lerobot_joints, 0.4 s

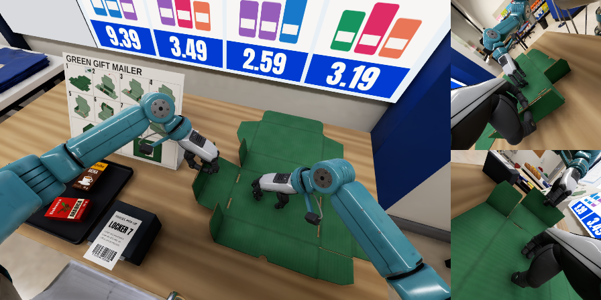R joints 40 12 -47 83 52 -67 -38, 463 6 18, 1 0 -100, 20 98 0, 41, tips 15 18 125, 21 75 126, 4 75 125. L joints 40 42 -37 96 80 -76 -54, 458 197 83, 0 1 -100, -10 99 1, 0, tips 18 -34 107, 21 -49 108, 6 -45 63. Torso joints 294. Base. Head 19 50. Camera 145 25 595, 61 21 -77, 33 -94 0
{"right_j1.pos": 39.6, "right_j2.pos": 11.8, "right_j3.pos": -46.6, "right_j4.pos": 83.2, "right_j5.pos": 52.2, "right_j6.pos": -67.3, "right_j7.pos": -37.8, "right_grip.pos": 43, "right_thumb_x.pos": 15.1, "right_thumb_y.pos": 18.5, "right_thumb_z.pos": 124.8, "right_index_x.pos": 21.0, "right_index_y.pos": 75.0, "right_index_z.pos": 125.9, "right_middle_x.pos": 4.2, "right_middle_y.pos": 74.9, "right_middle_z.pos": 124.8, "left_j1.pos": 40.2, "left_j2.pos": 41.5, "left_j3.pos": -37.4, "left_j4.pos": 96.0, "left_j5.pos": 79.9, "left_j6.pos": -76.2, "left_j7.pos": -53.6, "left_grip.pos": 0, "left_thumb_x.pos": 18.3, "left_thumb_y.pos": -34.2, "left_thumb_z.pos": 106.8, "left_index_x.pos": 20.7, "left_index_y.pos": -49.0, "left_index_z.pos": 107.5, "left_middle_x.pos": 6.3, "left_middle_y.pos": -44.5, "left_middle_z.pos": 62.7, "t1.pos": 294.4, "forward.pos": 0.0, "left.pos": 0.0, "turn_left.pos": 0.0, "pan.pos": 19.3, "tilt.pos": 50.1}

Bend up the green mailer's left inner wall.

{"right_j1.pos": 39.1, "right_j2.pos": 11.9, "right_j3.pos": -46.6, "right_j4.pos": 82.3, "right_j5.pos": 52.4, "right_j6.pos": -66.4, "right_j7.pos": -38.8, "right_grip.pos": 45, "right_thumb_x.pos": 15.0, "right_thumb_y.pos": 18.5, "right_thumb_z.pos": 123.8, "right_index_x.pos": 21.0, "right_index_y.pos": 77.1, "right_index_z.pos": 125.7, "right_middle_x.pos": 4.3, "right_middle_y.pos": 75.1, "right_middle_z.pos": 124.8, "left_j1.pos": 40.5, "left_j2.pos": 41.4, "left_j3.pos": -37.4, "left_j4.pos": 95.9, "left_j5.pos": 79.8, "left_j6.pos": -76.4, "left_j7.pos": -53.4, "left_grip.pos": 7, "left_thumb_x.pos": 18.3, "left_thumb_y.pos": -27.0, "left_thumb_z.pos": 107.7, "left_index_x.pos": 20.6, "left_index_y.pos": -57.3, "left_index_z.pos": 108.8, "left_middle_x.pos": 6.3, "left_middle_y.pos": -44.5, "left_middle_z.pos": 64.7, "t1.pos": 293.9, "forward.pos": 0.0, "left.pos": -0.1, "turn_left.pos": 0.0, "pan.pos": 19.5, "tilt.pos": 50.1}
